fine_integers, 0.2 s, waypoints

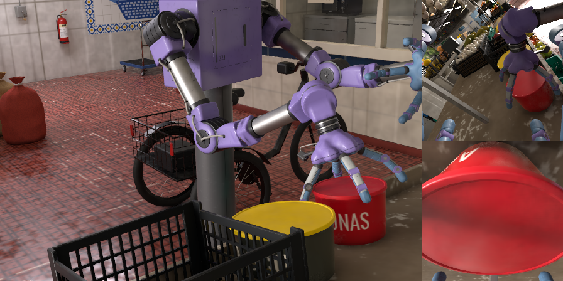R 743 -290 934, 45 -4 -89, 65 70 30, 195, tips 0 -129 165, 129 0 166, 0 129 166, -129 0 166. L 739 -15 1187, -7 -100 -7, -100 7 2, 195, tips 0 110 179, 110 0 179, 0 -110 179, -110 0 179. Camera 1325 -1439 1488, -65 70 -30, 74 67 -4
74260,-29031,93363,10594,24661,1989,19540,0,-12890,16536,12893,-1,16574,1,12901,16568,-12895,-1,16572,73894,-1524,118658,12203,-12759,11116,19540,0,10979,17881,10986,1,17877,2,-10986,17877,-10987,2,17877

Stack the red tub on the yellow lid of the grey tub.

74205,-29109,93349,10596,24622,1991,19540,0,-12090,17236,11993,-1,17274,1,12001,17268,-11995,-1,17272,73893,-1539,118663,12199,-12759,11117,19540,0,10979,17881,10986,1,17877,2,-10987,17877,-10987,2,17877
